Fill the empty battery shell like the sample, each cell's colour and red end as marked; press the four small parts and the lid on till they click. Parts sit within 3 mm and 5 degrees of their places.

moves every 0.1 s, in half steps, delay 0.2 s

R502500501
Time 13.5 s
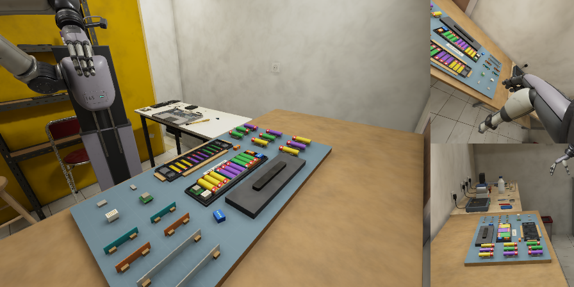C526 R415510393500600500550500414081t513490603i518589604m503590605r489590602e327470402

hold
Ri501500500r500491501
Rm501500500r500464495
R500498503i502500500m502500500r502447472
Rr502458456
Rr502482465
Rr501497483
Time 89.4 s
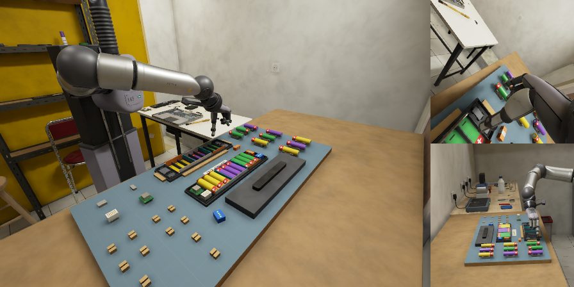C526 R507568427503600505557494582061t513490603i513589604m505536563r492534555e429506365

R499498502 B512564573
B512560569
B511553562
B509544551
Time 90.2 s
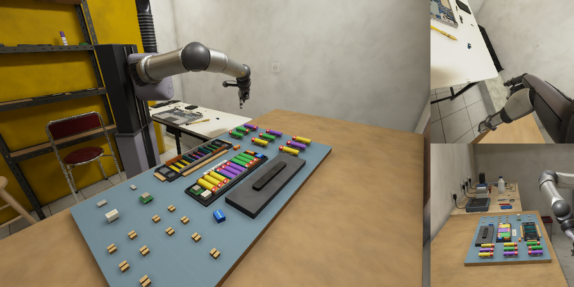C526 R535568509502600505525495597061t513490603i513589604m505536563r492534555e484506426

hold
hold
hold
hold
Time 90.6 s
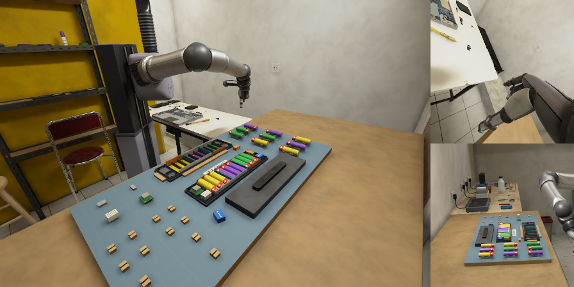C526 R535568510502600506525494597061t513490603i513589604m505536563r492534555e486506429

hold
hold
R499498489500508500500t499505501i500495501
R500496470500520500500
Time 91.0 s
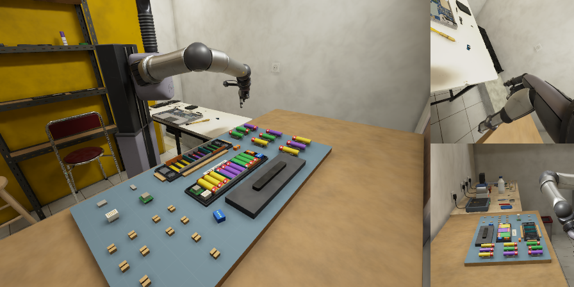C526 R535568510502600505525494597061t513490603i513589604m505536563r492534555e486506429

R502494436500540500500i500497501
R502494403497560500500
R505496370497580500500e427426444
R505496347499594502500e418416452
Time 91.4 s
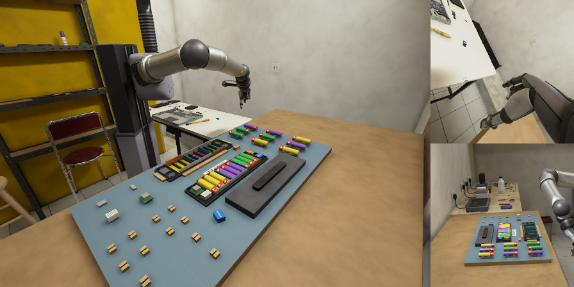C526 R536567504502600505537495593054t512494604i513585605m505536563r492534555e484503426

R506496332500602503500e415424457
R506496330500606503500e418446456
R506496325500608503500e421476451
R508498327500610503500e428506446
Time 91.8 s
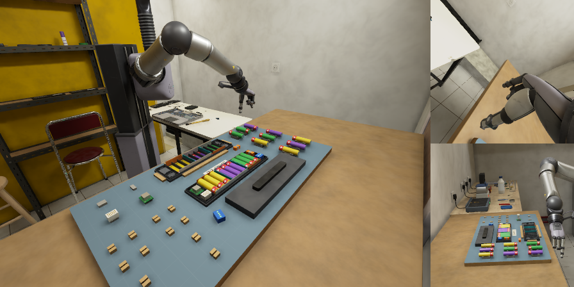C526 R536567484503600502572496570054t512494604i513585605m505536563r492534555e472491418

R511498323499610502500e436520448
R511498323498610503500e448524457
R511500323498610503500
R509500325499610504500
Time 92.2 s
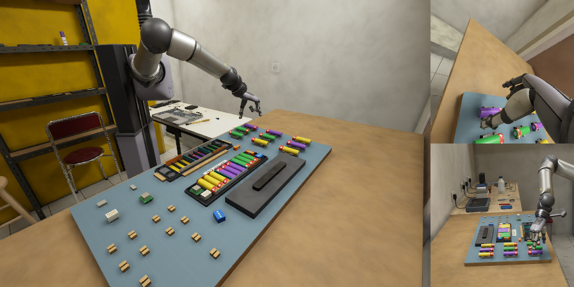C526 R537567453502600501599498511054t512494604i513585605m505536563r492534555e460490410

R509506335500604503500
R507508351499592502500
R505510385499572502500
R503510418499550502500
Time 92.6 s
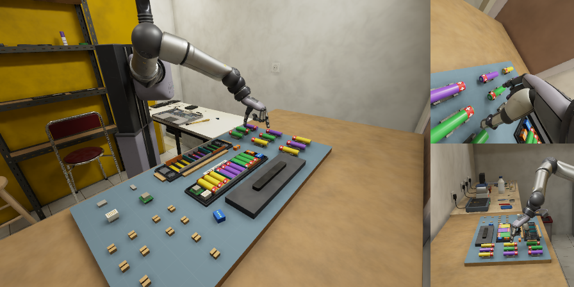C526 R539568426501600501590499456054t512494604i513585605m505536563r492534555e455493406

R502508456499530502500
R500504480
hold
hold
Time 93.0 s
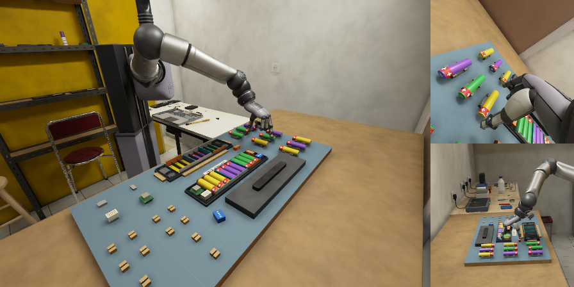C526 R539570413500600501574500433054t512494604i513585605m505536563r492534555e456493406

hold
R499508502
R499518502e504510498
R499526502e507514498
R499528502
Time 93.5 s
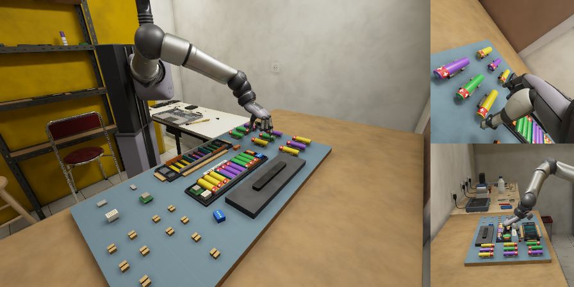C526 R539570412500600500573500432054t512494604i513585605m505536563r492534555e456493406

R499522502
R499516502
hold
hold
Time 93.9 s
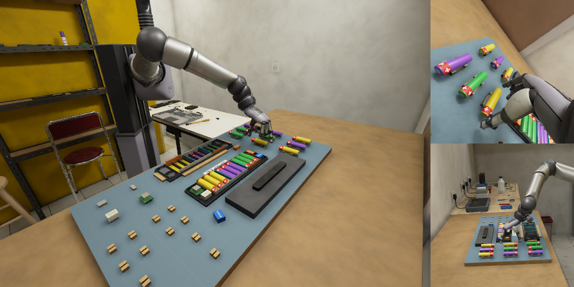C526 R539574412500600500573500432054t512494604i513585605m505536563r492534555e457495406

hold
Rt500505500i500496500
Rt500506500i500495500
Rt500506500i500496500
Rt500505500i500496500
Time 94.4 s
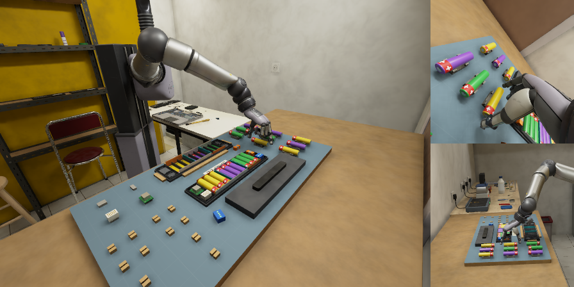C526 R539575412500600500573500432052t512496604i513583606m505536563r492534555e458496406

Rt500506500i500495500
Rt500506500
Rt500503500i500498500
Rt501507501i500494501m500500498r500500499
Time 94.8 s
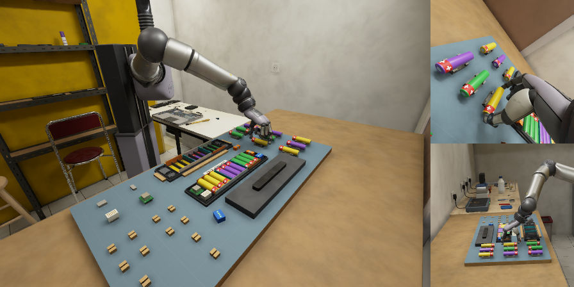C526 R539575412500600500573500432042t512503604i513577605m505536563r492534555e458496406

Rt501511501i500489501m500500497r500500497
Rt501512500i501488501
Rm500500497r500500498
Rt500511500r500500498
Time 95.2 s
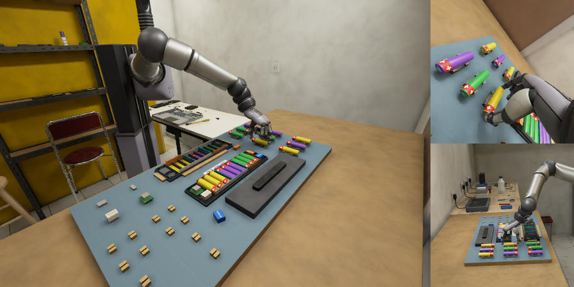C526 R539575412500600500573500432040t513504605i513577606m505536560r492534554e458496406

Rm500500497r500500498
Rr500500498
hold
Ri500488500m500500498r500500498
hold
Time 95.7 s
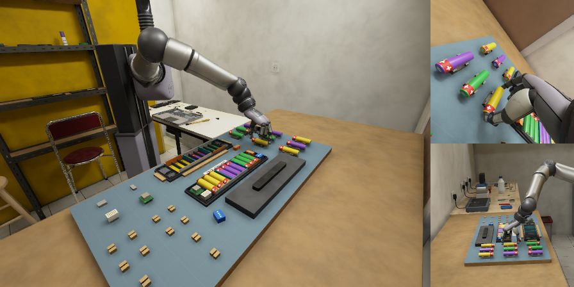C526 R539575412500600500573500432040t512504605i513577606m505537556r492534550e458496406

R499496502
R499486502m500501498r500501498
R499472502497498500500
R493462499497490500500
R482456494500480500500
R465460483500460500500m500500499r499501499
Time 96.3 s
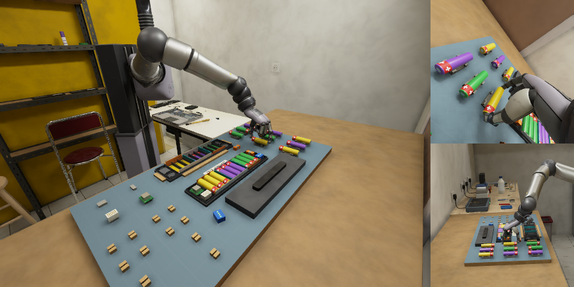C526 R539575412500600500573500432041t512504605i513576606m505537554r492535548e457495406

R450466474500440500500e386554445
R442478470500430500500e377590443
R444486474500430500500e382644449
R451494482500432500500e402688470
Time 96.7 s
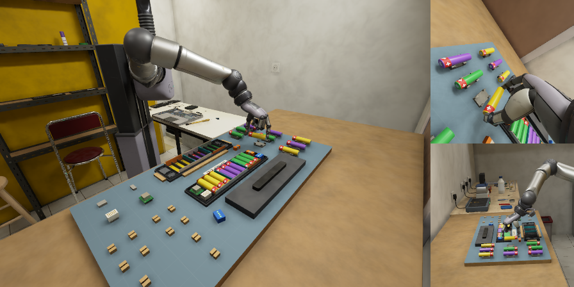C526 R535568409500600500584500446041t512504605i513576606m505538553r491536547e447497401

R448498482500426500500e419702493
R434502474500412500500e429664510
R418502462500398500500e435602515
R408500452498390499500e445552513
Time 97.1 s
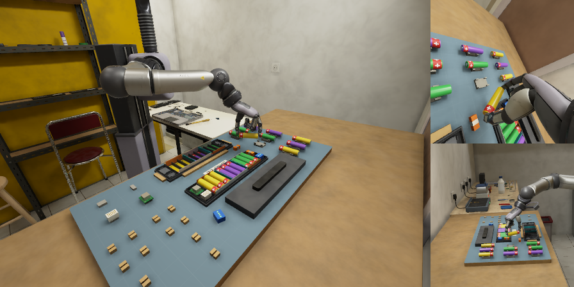C526 R526566405500600500598500480041t512504605i513576606m505538552r491536546e430522395

R408498449498386499500e465526509
R408498452500384497500e485508503
R412498454500382497500e501482496
R410498456500382497500
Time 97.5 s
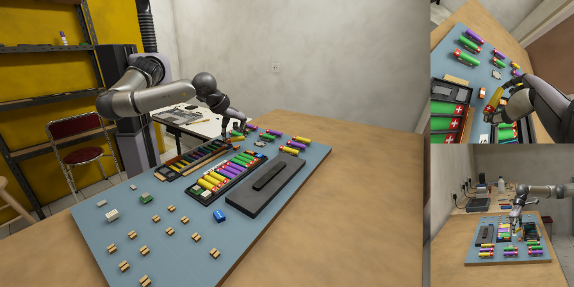C526 R513566399499600500594501535041t512504605i513576606m505538552r491536546e421536398

R412496454500382500500
R410496456500382500500
R412496454499382502500
R410496456499384502500
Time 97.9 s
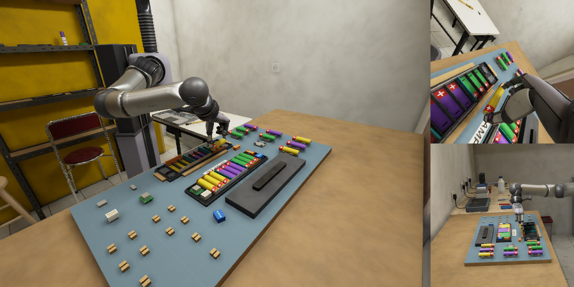C526 R501567392501600500561500579041t512504605i513576606m505538552r491536546e421534397

R419496460499396502500
R439496471500422503500
R460498479500448503500
R474498488498466503500
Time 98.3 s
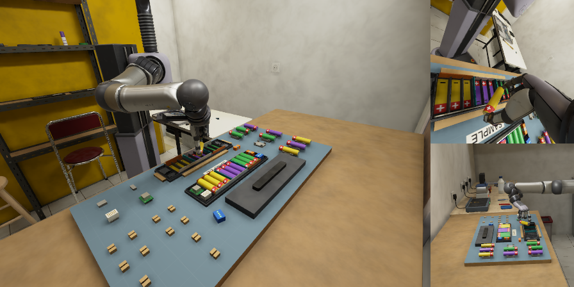C526 R485566384502600500496500600041t512504605i513576605m505538552r491536546e424528396

R480498490499476502500e502482497
R482498491497478500500
R483498492499478502500e500476497
R482498494499478502500e500478497
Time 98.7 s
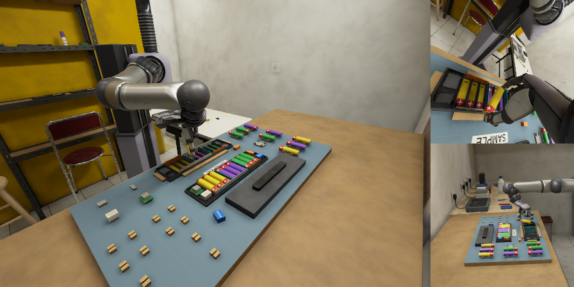C526 R479566381501600501472500596041t512504605i513576605m505538552r491536546e425526395

R484500495499478502500e500478497
R482500494500478500500
R483500492500476500500
R481500492500474500500
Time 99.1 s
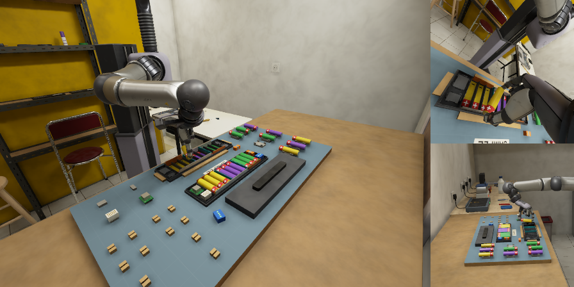C526 R477566380500600500460500592041t512504605i513576605m505538552r491536546e425522395

R479504491499470502500
R475504490499468502500e496480502
R474504488499466502500
R474504488500466500500
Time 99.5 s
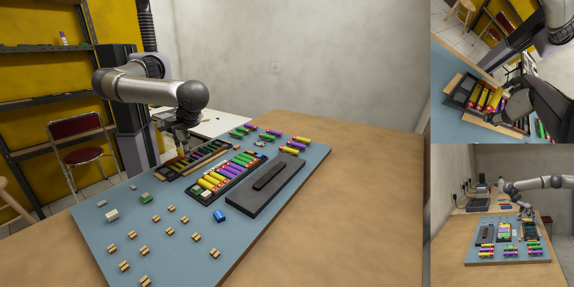C526 R474567378500600500448500585041t512504605i513576605m505538552r491536546e425519395

R476508489500466500500
R477512490500470500500
R482514494500480500500
R490516497
